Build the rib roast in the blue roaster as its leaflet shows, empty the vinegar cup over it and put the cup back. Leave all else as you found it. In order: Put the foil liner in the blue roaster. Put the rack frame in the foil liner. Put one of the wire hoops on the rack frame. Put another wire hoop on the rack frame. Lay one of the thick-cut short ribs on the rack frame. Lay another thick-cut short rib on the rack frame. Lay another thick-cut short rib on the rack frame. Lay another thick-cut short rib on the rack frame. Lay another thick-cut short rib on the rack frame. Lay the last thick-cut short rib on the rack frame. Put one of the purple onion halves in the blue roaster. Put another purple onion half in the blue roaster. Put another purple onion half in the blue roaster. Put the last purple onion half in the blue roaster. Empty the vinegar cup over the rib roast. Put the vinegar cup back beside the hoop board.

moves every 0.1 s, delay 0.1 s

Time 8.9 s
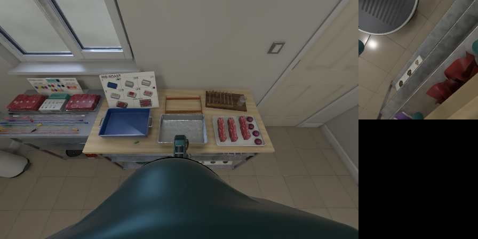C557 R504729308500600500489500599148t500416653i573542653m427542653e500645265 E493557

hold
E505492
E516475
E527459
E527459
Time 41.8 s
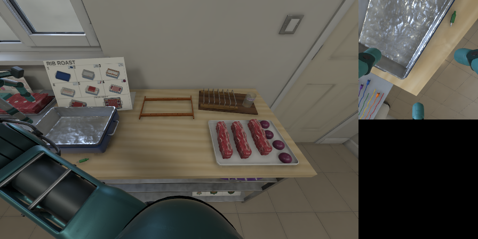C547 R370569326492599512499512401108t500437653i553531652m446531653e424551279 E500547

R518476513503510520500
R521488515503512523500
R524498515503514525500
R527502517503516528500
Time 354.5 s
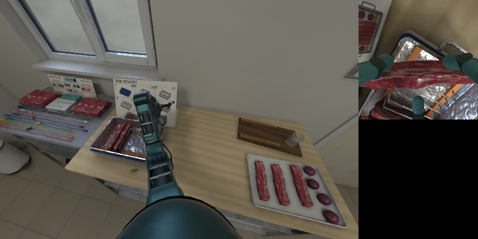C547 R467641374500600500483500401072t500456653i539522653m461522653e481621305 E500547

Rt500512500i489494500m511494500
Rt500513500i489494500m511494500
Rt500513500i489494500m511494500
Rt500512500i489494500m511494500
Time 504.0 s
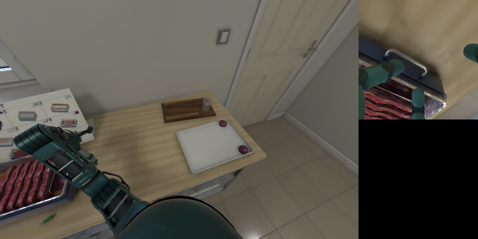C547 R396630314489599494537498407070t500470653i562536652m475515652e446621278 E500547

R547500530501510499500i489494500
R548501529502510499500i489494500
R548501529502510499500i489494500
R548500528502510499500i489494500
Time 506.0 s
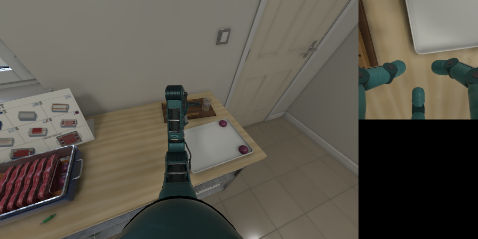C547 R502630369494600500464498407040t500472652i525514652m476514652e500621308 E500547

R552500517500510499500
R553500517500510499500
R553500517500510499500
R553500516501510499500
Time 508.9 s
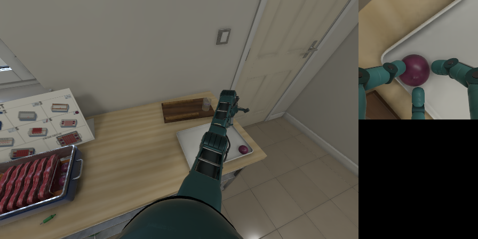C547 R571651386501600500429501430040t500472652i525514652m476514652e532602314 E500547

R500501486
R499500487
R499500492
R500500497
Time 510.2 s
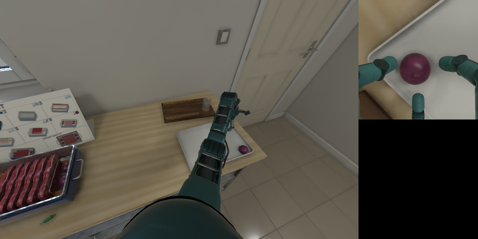C547 R570650381500600500429500430065t500459652i535520652m464521652e531609311 E500547

R495498502
R495498502501500501500
R495498501
R496498501500500501500
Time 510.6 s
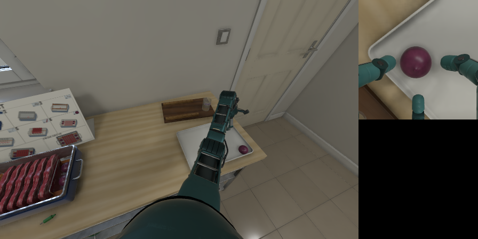C547 R568649382499600501429499430068t500458652i536521652m463521652e531608311 E500547

R496498502500500501500
R496498502
R497498501
hold
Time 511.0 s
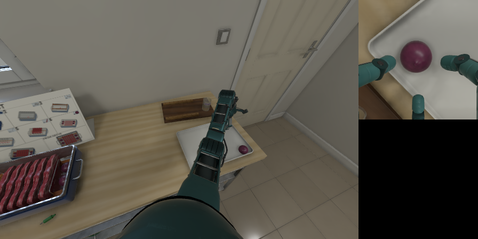C547 R566648383498600501429499430068t500458652i536521652m463521652e530608311 E500547

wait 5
R500501499
hold
hold
hold
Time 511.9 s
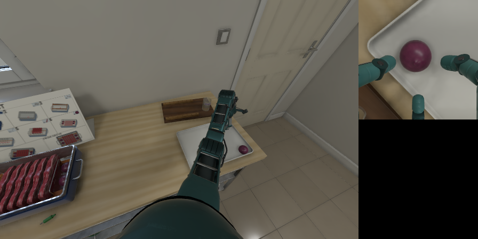C547 R566648382498600501429499430068t500458652i536521652m463521652e530609311 E500547

R499505503500500501500
R498511505
R499514503
R500514501
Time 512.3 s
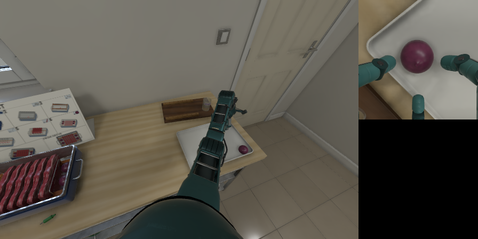C547 R566650384497600501429498430068t500458652i536521652m463521652e530608312 E500547

R500509500
hold
hold
hold
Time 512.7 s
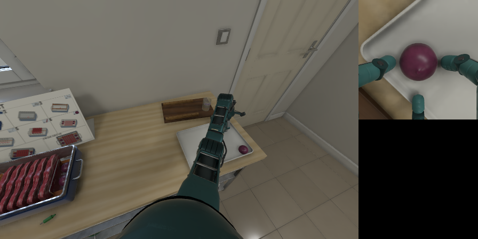C547 R566654384497600501429498430068t500458652i536521652m463521652e530609311 E500547

R500500500t500505500i496497500m504497500
R500501500t500511500i491495500m509495500
R500502500t500511500i490494500m510494500
R500502500t500502500i498499500m502499500
R500502500500500501500t500503498i494497498m504498498
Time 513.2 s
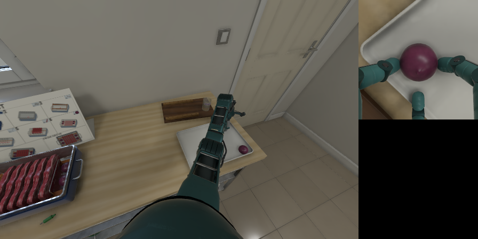C547 R566654384497600501429498430054t500465653i532518653m470517652e530609311 E500547

R499503500t500507497i490494496m506496497
R500502500m508496497
R499501500t500509498i488493497m507496498
R499500500
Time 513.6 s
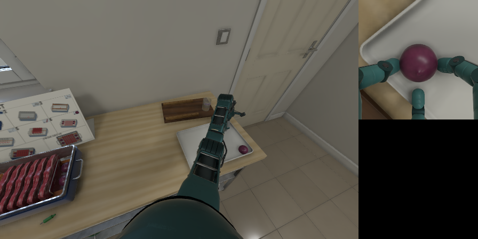C547 R566655384496600501429498430050t500465652i531518652m475515650e530609311 E500547

R499497500i489494497m502499500
R500487500
R501477500
R501473500
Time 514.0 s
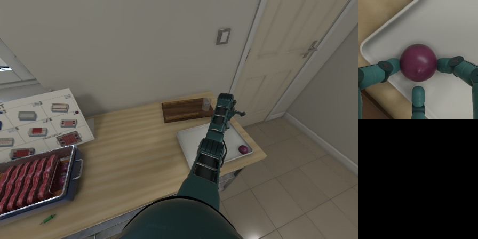C547 R566653384496600501429498430045t500465652i530517652m480512649e530608311 E500547

R500476500
R500484500
hold
hold
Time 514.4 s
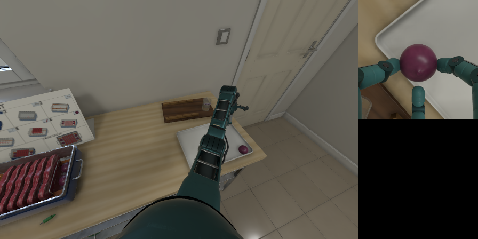C547 R566643384496600501429498430045t500465652i530517652m480512649e531605313 E500547

hold
Rm494503502
hold
Rm494503502
Rm494503502
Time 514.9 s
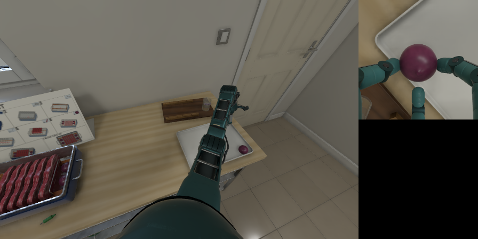C547 R566643384496600501429498430047t500465652i530517652m477513650e531605313 E500547

Rm494503502
Rm494503502
Rm494503501
Rm494503501
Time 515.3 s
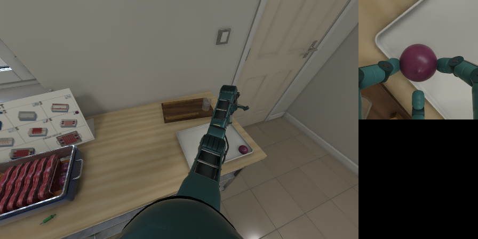C547 R566643384496600501429498430053t500465652i530517652m470518653e531605313 E500547

Rm494504501
Rm494504501
Rm494504501
hold
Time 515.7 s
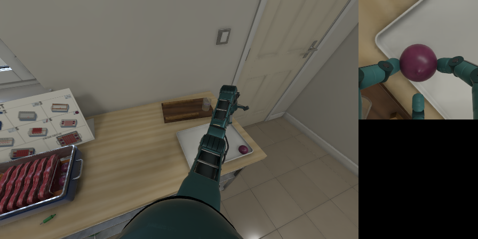C547 R566643384496600501429498430058t500465652i530517652m463521654e531605313 E500547

R499497500m480511499
R498484500m480511499
R495471501m480512498
R482467502m480511495
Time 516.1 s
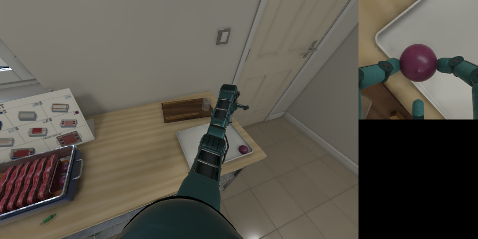C547 R566642383496600501429497430067t500465652i530517652m451528655e531604313 E500547

R467472502m480511494
R455484503499501500500m481511492
R450494504
R448499504499501500500
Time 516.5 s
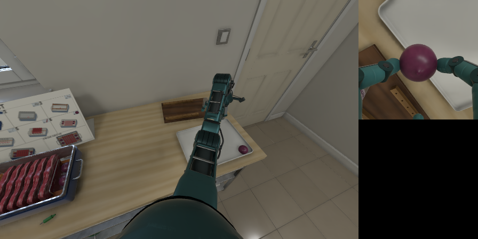C547 R553629385496600501428498430088t500465652i530517652m424544649e525603317 E500547

R448500503499501500500
R448499502499502500500
R448499502
R448499502501501499500
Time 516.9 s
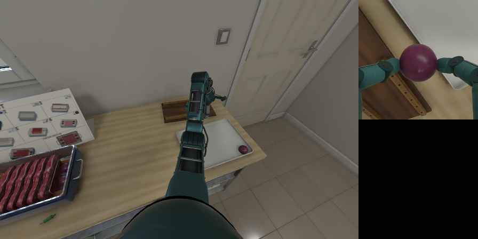C547 R534629386496600500427498431093t500465652i530517652m418547645e512605318 E500547

R448499502
R448499501501501500500
R449499501501501500500
R448499500501501499500
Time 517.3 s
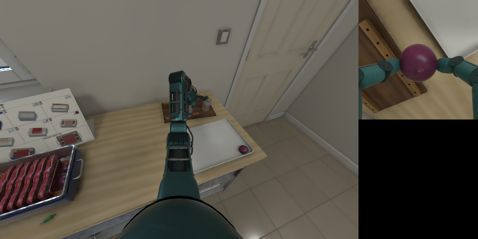C547 R509628387498600502426499433093t500465652i530517652m418547645e499606318 E500547

R448499499502501499500
R448499499503501499500
R448499498503501499500
R448499498503501499500
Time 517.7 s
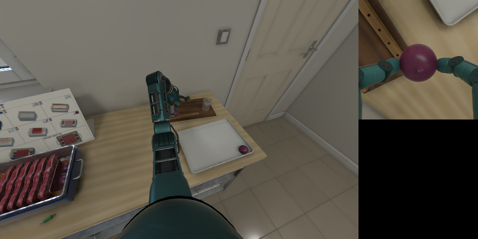C547 R486628387499600505425503434093t500465652i530517652m418547645e485606317 E500547

R449499497503501499500
R448499497504501499500
R448499497504501499500
R449499496504501499500
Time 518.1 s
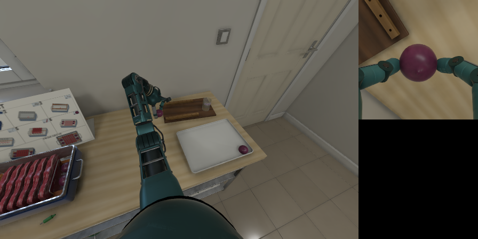C547 R464628386501600510424507436093t500465652i530517652m418547645e472603315 E500547

R453498496505501499500
R460499497504500500500
R469499498503500500500
R484500499
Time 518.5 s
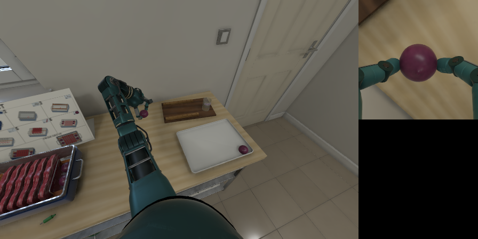C547 R444627384503599516423512437093t500465652i530517652m418547645e460597312 E500547

R495499500501500500500
hold
hold
hold
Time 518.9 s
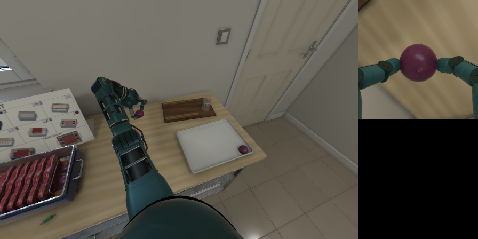C547 R439627384503598518423514437093t500465652i530517652m418547645e458596311 E500547

B499500504
B498500510
R500500499 B496500518
B494500525
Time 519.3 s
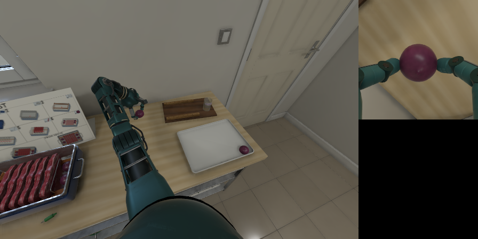C547 R440627384503598518423514437093t500465652i530517652m418547645e457596310 E500547

R499500499 B492500532
R499499499 B491500538
R499499499 B489500545
B488499551
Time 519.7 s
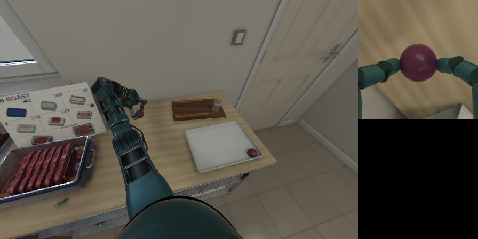C547 R439627384503598517423513437093t500465652i530517652m418547645e458596311 E500547

B486499557
R499499499 B485499561
B484499566
B483499571
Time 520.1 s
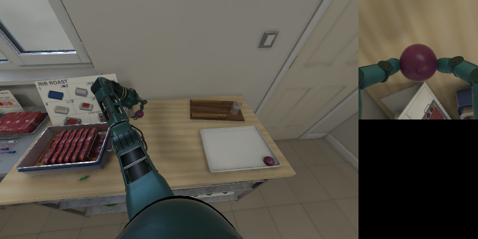C547 R439627384503598517423514437093t500465652i530517652m418547645e458596310 E500547

R500500500 B482499575
B482499578
B481498580
B480498583
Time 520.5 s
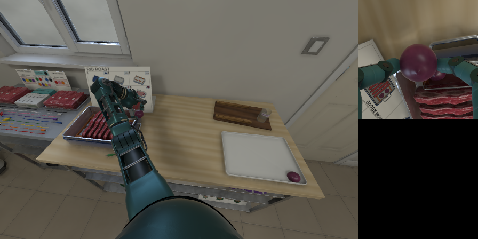C547 R439627384503598517423514437093t500465652i530517652m418547645e457595311 E500547

R500499499 B480498583
B480498584
B480498584
B480498584
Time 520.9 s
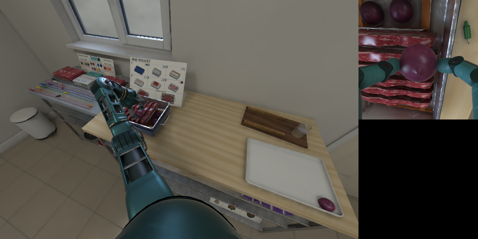C547 R439627384503598518423514437093t500465652i530517652m418547645e457595311 E500547

B480498583
B481498581
B481498578
B482498576
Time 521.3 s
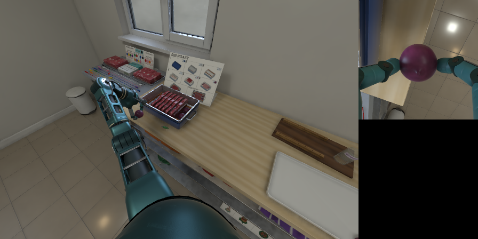C547 R439627384503598518423514437093t500465652i530517652m418547645e457596311 E500547

B483498572
B484498569
B485498564
R501500500 B486498558
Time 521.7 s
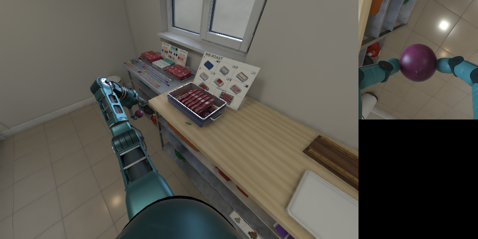C547 R439627384503598518423514437093t500465652i530517652m418547645e455596309 E500547

B487499553
B489499547
B491499542
R501500501 B492499536
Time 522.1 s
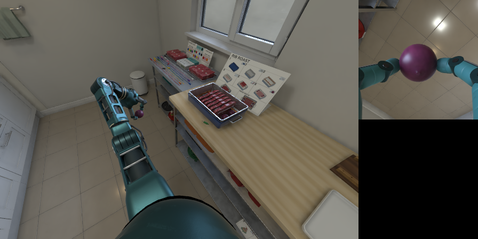C547 R439627384503598518423514437093t500465652i530517652m418547645e457596311 E500547

B493499529
B495499522
R501499500 B497499515
R502500501 B499499508
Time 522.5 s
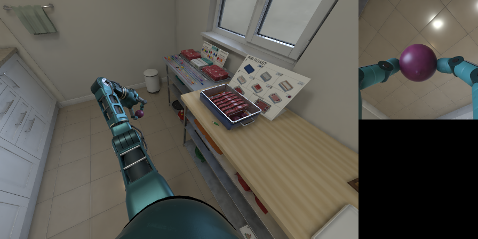C547 R439627384503598518423514437093t500465652i530517652m418547645e458596311 E500547

hold
hold
hold
hold
